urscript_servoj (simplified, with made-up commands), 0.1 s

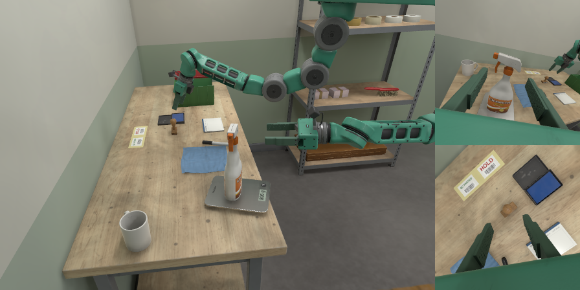R joints 64 13 40 59 143 109 150, 269 -818 152, 13 -35 -93, -94 -35 0, 60. L joints -35 -39 82 56 73 -35 125, 449 -217 275, 46 -88 -9, -89 -46 0, 78. Torso joints 416. Base. Camera 1141 167 712, -65 -55 -52, -63 77 -3
right: servoj([1.1247, 0.2211, 0.6988, 1.0294, 2.4932, 1.9057, 2.6139])
right: rq_move(108)
left: servoj([-0.6153, -0.6800, 1.4293, 0.9687, 1.2825, -0.6178, 2.1846])
left: rq_move(65)
set_torso([0.416])
set_base([0.000, 0.000, 0.0000])

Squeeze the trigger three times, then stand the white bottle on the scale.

right: servoj([1.1265, 0.2206, 0.6974, 1.0294, 2.4950, 1.9035, 2.6137])
set_base([0.000, 0.000, -0.0003])
